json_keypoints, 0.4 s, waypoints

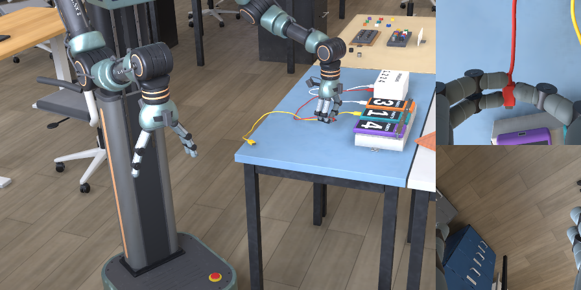R 545 -237 234, 0 0 -100, 0 100 0, 126, tips 0 -75 146, 12 74 147, -12 74 147. L 374 461 53, 0 -1 -100, -24 97 -1, 6, tips 0 13 129, 12 -8 129, -12 -11 131. Base. Camera 1574 -771 839, -74 49 -45, 58 81 -7
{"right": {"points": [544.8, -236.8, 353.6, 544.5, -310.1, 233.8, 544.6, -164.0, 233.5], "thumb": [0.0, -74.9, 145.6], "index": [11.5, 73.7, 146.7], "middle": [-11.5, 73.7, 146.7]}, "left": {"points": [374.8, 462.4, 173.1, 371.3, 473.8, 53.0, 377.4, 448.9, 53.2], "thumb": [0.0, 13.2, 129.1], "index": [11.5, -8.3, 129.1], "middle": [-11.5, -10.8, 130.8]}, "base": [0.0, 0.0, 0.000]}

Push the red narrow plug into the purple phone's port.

{"right": {"points": [544.9, -237.0, 353.5, 544.6, -310.4, 233.6, 544.6, -164.3, 233.3], "index": [11.5, 73.6, 146.8], "middle": [-11.5, 73.6, 146.7]}, "left": {"points": [406.1, 479.5, 159.9, 401.4, 487.8, 39.9, 410.5, 470.0, 39.9], "thumb": [0.0, -2.6, 118.7], "index": [11.5, 3.0, 122.6], "middle": [-11.5, 5.2, 121.5]}, "base": [-0.2, -0.2, 0.001]}
